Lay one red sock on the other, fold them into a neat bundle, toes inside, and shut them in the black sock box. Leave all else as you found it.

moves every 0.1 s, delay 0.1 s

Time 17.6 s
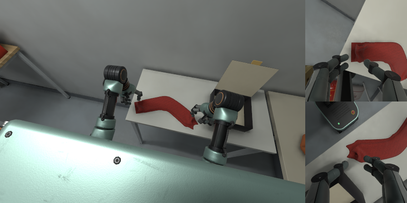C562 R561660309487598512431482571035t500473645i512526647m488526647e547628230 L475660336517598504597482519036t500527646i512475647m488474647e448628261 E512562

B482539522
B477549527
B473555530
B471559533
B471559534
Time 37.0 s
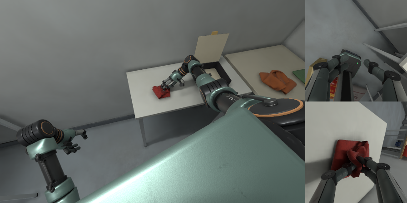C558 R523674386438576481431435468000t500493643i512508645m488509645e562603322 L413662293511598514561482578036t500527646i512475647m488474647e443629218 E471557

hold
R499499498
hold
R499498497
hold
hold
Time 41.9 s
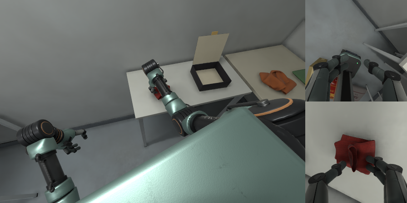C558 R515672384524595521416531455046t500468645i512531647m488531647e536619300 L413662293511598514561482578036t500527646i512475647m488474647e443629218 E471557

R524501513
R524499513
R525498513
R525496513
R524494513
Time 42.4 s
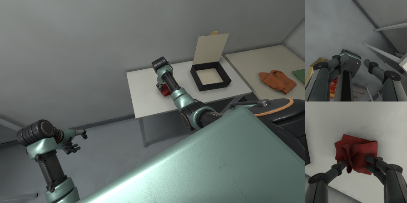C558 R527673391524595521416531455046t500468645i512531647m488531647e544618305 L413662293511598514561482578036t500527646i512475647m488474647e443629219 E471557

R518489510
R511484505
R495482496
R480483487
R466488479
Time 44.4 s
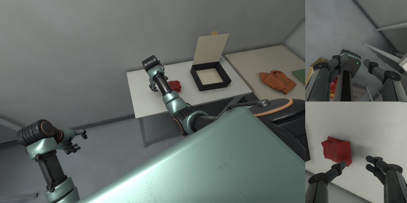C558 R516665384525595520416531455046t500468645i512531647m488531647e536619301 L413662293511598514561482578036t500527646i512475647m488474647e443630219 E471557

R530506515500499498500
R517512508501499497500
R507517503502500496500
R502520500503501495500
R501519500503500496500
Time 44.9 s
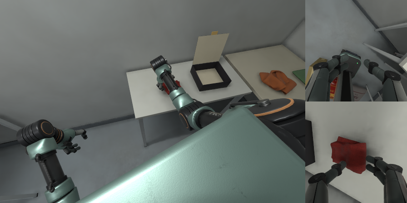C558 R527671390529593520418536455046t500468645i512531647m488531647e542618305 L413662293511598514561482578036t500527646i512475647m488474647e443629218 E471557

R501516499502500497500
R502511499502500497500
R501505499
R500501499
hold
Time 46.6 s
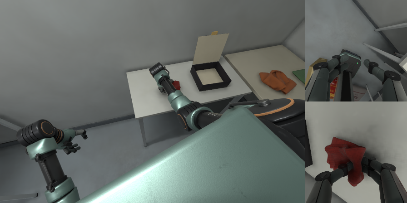C558 R528680391534591523420541456011t500486642i512515644m488514644e541618305 L413662293511598514561482578036t500527646i512475647m488474647e443630219 E471557

R503502501t500511496i500491498m500491498
R503502501t500512496i500490498
R504502501i500490497m500491497
R504503500t500513495i500489496m500490496
R504503500i500489496m500489496
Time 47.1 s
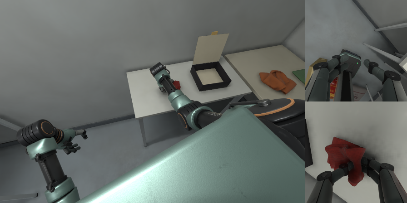C558 R529680392534591523420541456009t500487643i512514645m488513645e541617306 L413662293511598514561482578036t500527646i512475647m488474647e443630219 E471557

R504502500
R504502501
R504503501
hold
R502502499
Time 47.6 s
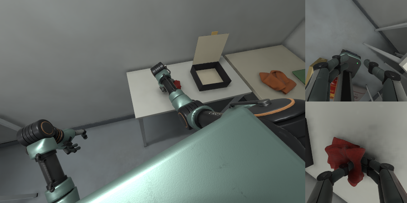C558 R531680393534591524420541456009t500487643i512514645m488513645e542617306 L413662293511598514561482578036t500527646i512475647m488474647e443630219 E471557

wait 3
R503496500
R506490501
R510481503
R513471504i500489496
R516460507t500513494
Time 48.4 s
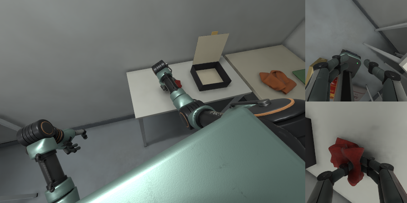C558 R532676393534591523420541456008t500488643i512513645m488513645e544617306 L413662293511598514561482578036t500527646i512475647m488474647e443629219 E471557

R518455508499500501500
R521453511m500489496
R523455512
R526457514
R527460514
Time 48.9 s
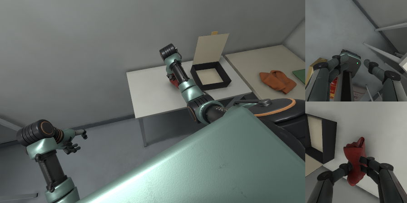C558 R542655398533592523420540456008t500488643i512513645m488513645e552614312 L413662293511598514561482578036t500527646i512475647m488474647e443629218 E471557

R525464513
R522468512
R516478508
R510485505
R505492501
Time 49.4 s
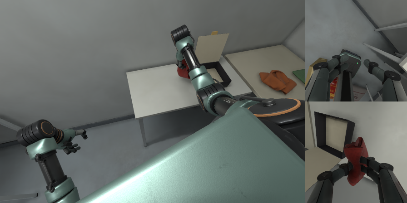C558 R554638405533592522420540456008t500488643i512513645m488513645e560606319 L413662293511598514561482578036t500527646i512475647m488474647e443630218 E471557

hold
hold
hold
hold
hold
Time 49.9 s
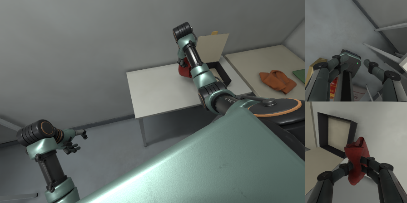C558 R555636405533592522420540456008t500488643i512513645m488513645e561605320 L413662293511598514561482578036t500527646i512475647m488474647e443629218 E471557

R499499498
hold
R499498498
hold
hold
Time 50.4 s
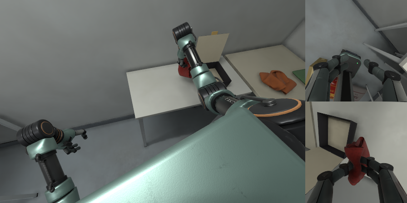C558 R555637405533592522420540456008t500488643i512513645m488513645e561605320 L413662293511598514561482578036t500527646i512474647m488474647e443629218 E471557

hold
hold
hold
hold
hold
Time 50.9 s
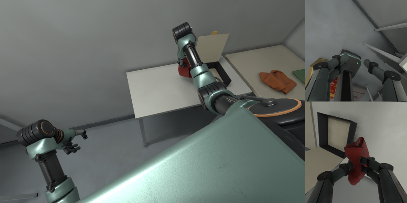C558 R555636405533592522420540456008t500488643i512513645m488513645e561605320 L413662293511598514561482578036t500527646i512475647m488474647e443629218 E471557

R500499499
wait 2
R505498500501499499500
R513498502501497499500
R524498505501495499500
R534497507501492498500
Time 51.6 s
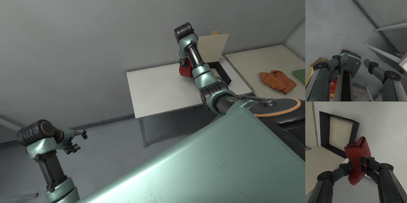C558 R558636406533591524421541454008t500488643i512513645m488513645e563605320 L413662293511598514561482578036t500527646i512475647m488474647e443629218 E471557

R543497509501490497500
R549497511502488497500
R551497512502488497500
R552497512502488497500
R552497512502487496500
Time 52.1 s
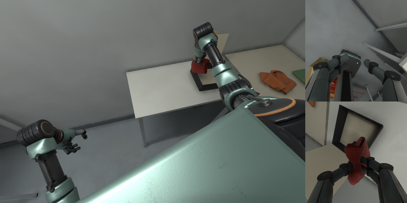C558 R581636412533589532433546441008t500488643i512513645m488513645e580600318 L413662293511598514561482578036t500527646i512475647m488474647e443629218 E471557

R550497512503487496500
R546496511503489497500
R538496508502491498500t500514494
R527497506501493498500
R518498503501495498500i500489496
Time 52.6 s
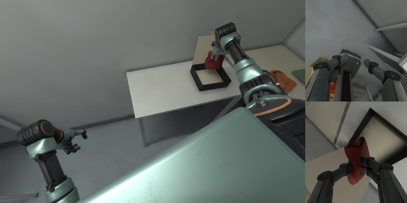C558 R605635419530586541448551431008t500488643i512513645m488513645e594592315 L413662293511598514561482578036t500527646i512475647m488474647e442630218 E471557

R508498501m500489496
hold
hold
hold
hold
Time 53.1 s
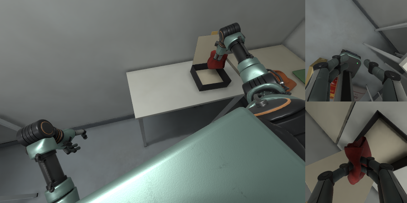C558 R608635420530585542451552430008t500488643i512513645m488513645e596590315 L413662293511598514561482578036t500527646i512475647m488474647e442629218 E471557

hold
hold
hold
hold
hold
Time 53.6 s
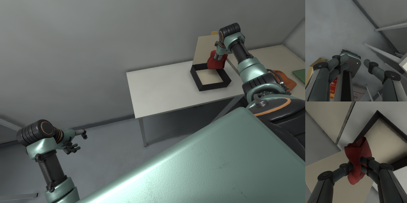C558 R608635419530585542451552430008t500488643i512513645m488513645e596590315 L413662293511598514561482578036t500527646i512475647m488474647e442629218 E471557

hold
hold
hold
hold
hold
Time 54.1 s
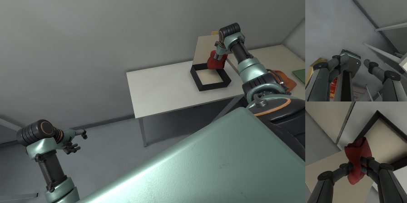C558 R608635419530585542451552430008t500488643i512513645m488513645e596590315 L413662293511598514561482578036t500527646i512475647m488474647e442629218 E471557

hold
R500503499
R501510500
R502521502
R502529503
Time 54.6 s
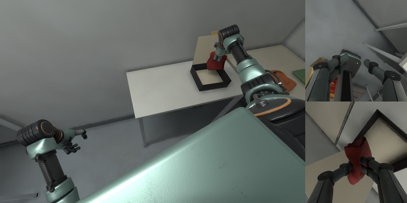C558 R608638420530586542451552430008t500488643i512513645m488513645e595591315 L413662293511598514561482578036t500527646i512475647m488474647e442630219 E471557

R502536502499500501500
R501539500t500514494
R498538497498499501500m500488496
R495535493497499502500
R493530489497500503500i500488496
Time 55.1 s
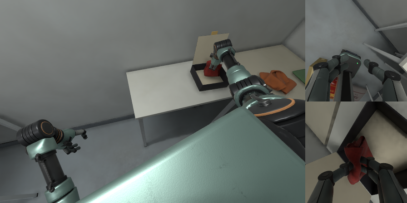C558 R609658421528587540450549428008t500488643i512513645m488513646e587595318 L413662293511598514561482578036t500527646i512475647m488474647e442629218 E471557

R492528486496500503500m500488495
R491525486496500502500t500515494
R491522486496500502500t500515493
R492517488497500502500i500487495m500487495
R494514489498500502500t500515493
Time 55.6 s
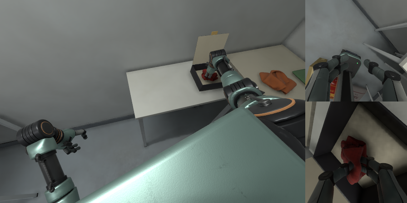C558 R604672415524591534448541425007t500488644i512513646m488513646e583599318 L413662293511598514561482578036t500527646i512475647m488474647e442629218 E471557

R496510491
R497506494499500501500
R498503496
hold
R499500498
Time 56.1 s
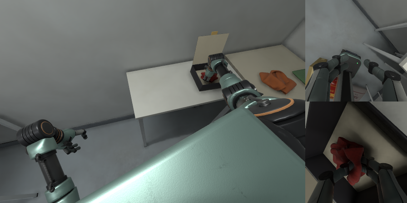C558 R603676412522592532447539425008t500488644i512513646m488513646e582600317 L413662293511598514561482578036t500527646i512475647m488474647e443630219 E471557

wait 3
Rt500510495i500491496m500491496
Rt500500499i500499499m500500499
Rt500493501i500505500m500506500
Rt500492502i500506501m500506501
Rt500493502m500505501
Rt500495501i500503500
R497497496t500496501i500500499m500501500
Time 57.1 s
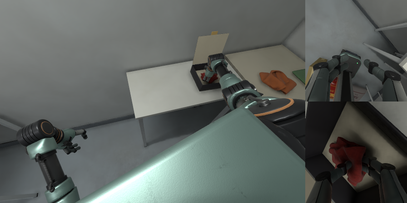C558 R603676412522592532447539424021t500480645i512519647m488518647e582600317 L413662293511598514561482578036t500527646i512475647m488474647e443629219 E471557

R495496493499500500500t500497501i500501500m500501500
R495493491498500501500
R495489490498500502500t500498500m500502500
R493483488497500502500t500499500
R491477487t500497500i500504500m500504500
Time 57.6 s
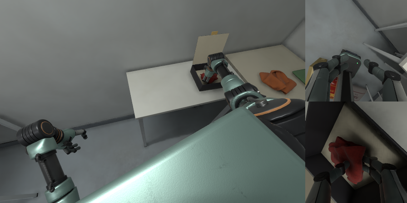C558 R601674409521593530447537424027t500476646i512520647m488520647e586601314 L413662293511598514561482578036t500527646i512475647m488474647e443629218 E471557

R492469488501501500500t500493499i500509500m500509500
R494464489505502499500t500494499
R496461495508507500500
R498462501509512504500
R501467507510518510500
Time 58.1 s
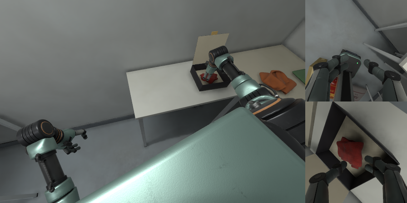C558 R597659405522592534443540428042t500469645i512529647m488529647e597598306 L413662293511598514561482578036t500527646i512475647m488474647e442630219 E471557

R503470511511523514500
R504475512511526518500
R503476513510527520500
R504477512510528520500
R503477512510529520500
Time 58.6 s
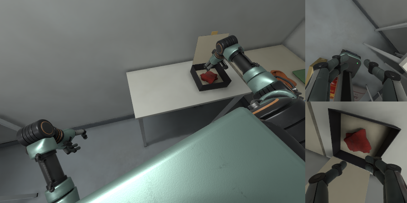C558 R598645410515589542412532464044t500469645i512529647m488530647e604590307 L413662293511598514561482578036t500527646i512475647m488474647e442629219 E471557

R503477512511529520500
R503477512511528520500
R503477512511528520500
R502478512510528520500
R502477512510528520500
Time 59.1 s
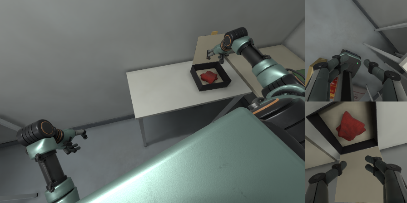C558 R600634418508584553401499517044t500469645i512529647m488530647e608584308 L413662293511598514561482578036t500527646i512475647m488474647e442629219 E471557

R502477512511529520500
R502477512511529520500
R502477512511528520500
R503477512511528520500
R502478512511528520500
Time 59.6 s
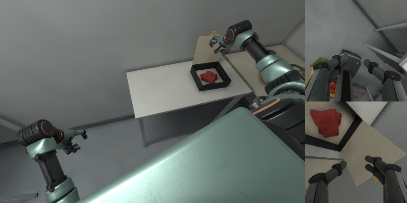C558 R601623425510576564428461558044t500469645i512529647m488530647e609581309 L413662293511598514561482578036t500527646i512475647m488474647e442629219 E471557

R502478512510527520500
R501479512509526519500
R500481512508521515500
R499483511506516511500
R500487509504510506500
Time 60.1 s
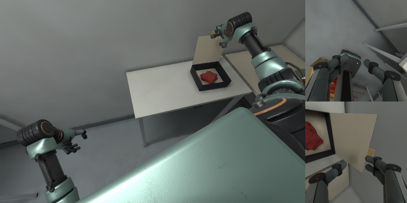C558 R603612432516569570476434571044t500469645i512529647m488530647e604583313 L413662293511598514561482578036t500527646i512475647m488474647e442629218 E471557

R499491507502505503500
R499493504
R499495502
R499497500
hold
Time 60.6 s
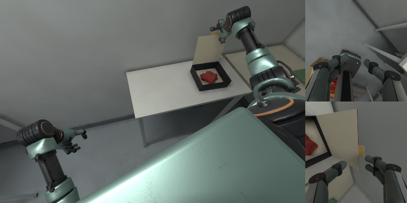C558 R603608436519568571488430570044t500469645i512529647m488530647e599584317 L413662293511598514561482578036t500527646i512475647m488474647e442629218 E471557

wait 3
R500498498
hold
R500497497
hold
R500498498
hold
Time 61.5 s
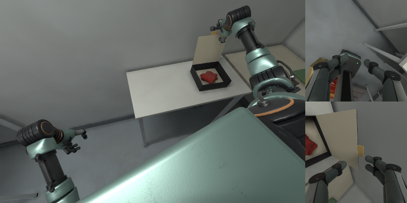C558 R603608436519568571487430570044t500469645i512529647m488530647e599584317 L413662293511598514561482578036t500527646i512475647m488474647e442629218 E471557

hold
R499499502
R498501506
R497504512501500501500
R496506516501499501500
R496507517
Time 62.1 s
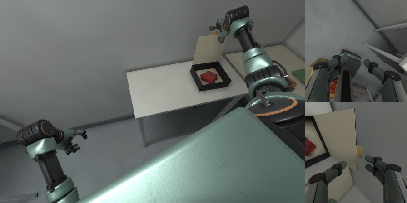C558 R602609440518568571488430570044t500469645i512529647m488530647e595585320 L413662293511598514561482578036t500527646i512475647m488474647e442630219 E471557

R496509516500499501500
R496512512
R498514506
R499515498501501499500
R501511492501502498500t500504500i500495500m500495500
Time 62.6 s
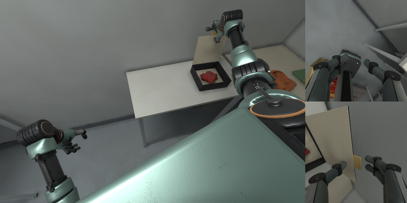C558 R601616447516568571488430570044t500469645i512529647m488530647e585585326 L413662293511598514561482578036t500527646i512475647m488474647e443629218 E471557

R501507485500503496500t500505500i500494500
R501501479498505494500i500494500m500495500
R502496474497507492500t500505500i500495500m500495500
R502493471496508490500t500505500i500495500m500495500
R503493469496509489500t500505500m500495500
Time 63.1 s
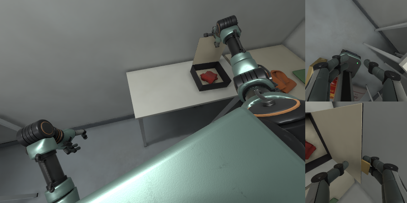C558 R601619440527567569487432572032t500474645i512523647m488524647e590590320 L413662293511598514561482578036t500527646i512475647m488474647e442629218 E471557

R503495468497510488500t500501500m500498500
R505500467498509489500t500507498i500494498m500494498
R505504464499508490500t500502499i500497499m500498499
R507509462502507492500t500506498i500495498m500495498
R507514460504506494500t500499501i500502501m500501501
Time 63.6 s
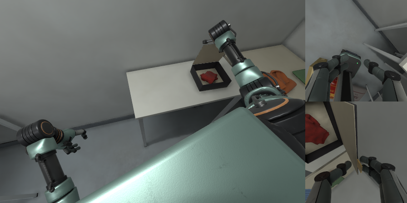C558 R604618424549563560486438577019t500481644i512517646m488518646e596594312 L413662293511598514561482578036t500527646i512475647m488474647e443629218 E471557

R507518461506504497500i500503501m500502501
R506522463507502500500
R506527465508500502500
R505530467508500502500
R505533470508500502500
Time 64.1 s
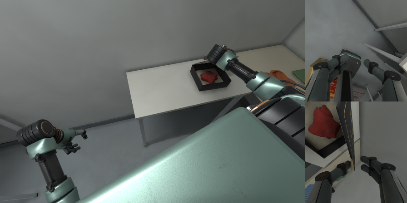C558 R607629405556554563487430570021t500481645i512519646m488519646e612587298 L413662293511598514561482578036t500527646i512475647m488474647e442629219 E471557

R504535473508500502500
R504537477507500502500
R503539480506500501500
R502536484505500501500
R501534487505500501500
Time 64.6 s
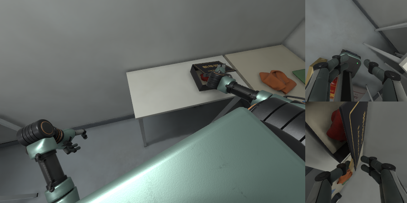C558 R609648393554546570489421561021t500480645i512519646m488519646e614593287 L413662293511598514561482578036t500527646i512475647m488474647e442629219 E471557

R501528492
R501523495502500500500
R500517497
R500514497
R500511498
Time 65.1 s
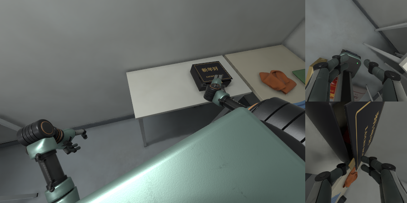C558 R610662389554543572490418556021t500480645i512519646m488519646e607605280 L413662293511598514561482578036t500527646i512475647m488474647e442629219 E471557

R500509498
R499506499t500499500
R499503499
hold
hold
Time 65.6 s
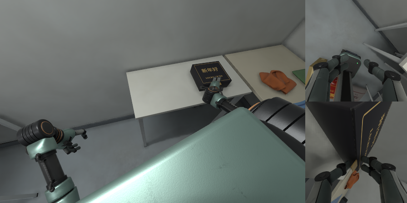C558 R610667389554543572490418556022t500480645i512519646m488519646e604608279 L413662293511598514561482578036t500527646i512475647m488474647e442629219 E471557

hold
R501498495
R502498490
R502496483
R500492479t500496500i500505500m500505500
R495485475t500487500i500513500m500513500
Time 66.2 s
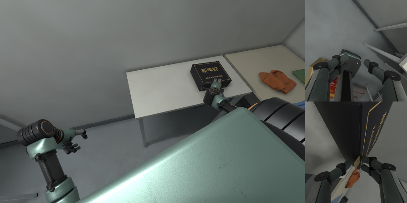C558 R610667386554543572490418556022t500479645i512519647m488519646e606607277 L413662293511598514561482578036t500527646i512475647m488474647e442629219 E471557

R489479474t500487500i500513500m500513500
R484475476t500491500
R482474481500500501500
R485479487
R490485492
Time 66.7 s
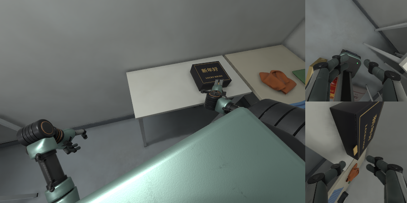C558 R605657374554543572490418556049t500466645i512532647m488532647e615597274 L413662293511598514561482578036t500527646i512475647m488474647e442630219 E471557

R495492495
hold
hold
hold
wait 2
R500499500
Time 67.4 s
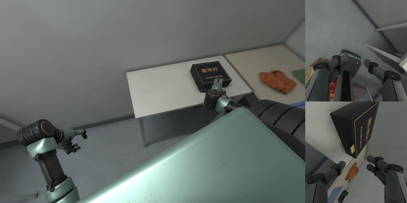C558 R602653372553544572491418557050t500466645i512533647m488533647e617594275 L413662293511598514561482578036t500527646i512475647m488474647e442629219 E471557

hold
hold
R499498499
hold
hold
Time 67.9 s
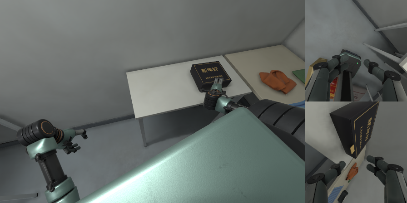C558 R602653373553544572491418556050t500466645i512533647m488533647e617594275 L413662293511598514561482578036t500527646i512475647m488474647e442629219 E471557

hold
hold
hold
hold
hold
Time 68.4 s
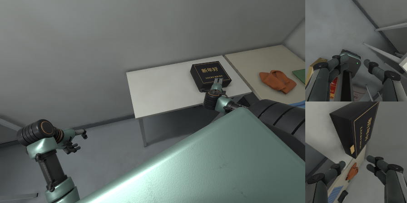C558 R602653373553544572491418557050t500466645i512533647m488533647e617594275 L413662293511598514561482578036t500527646i512475647m488474647e442629219 E471557

done
